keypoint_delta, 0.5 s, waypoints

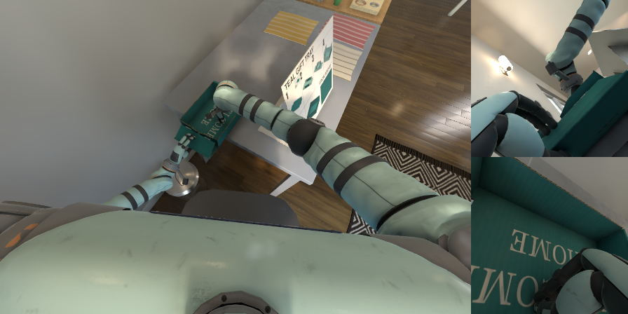R -66 589 424, 10 97 -22, -42 24 88, 0, tips 10 29 103, 17 35 103, 4 38 103. L -181 578 316, 50 34 80, -18 94 -29, 31, tips 13 -18 105, 18 -60 105, 4 -62 105. Base. Head 6 63. Camera 1400, -1 92 39, 100 1 0

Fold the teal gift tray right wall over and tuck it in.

R501506499500500500500500500t501502499i501505502m499502501 L502485503497512495500500502t500503499i501495500m500495500 B500500500
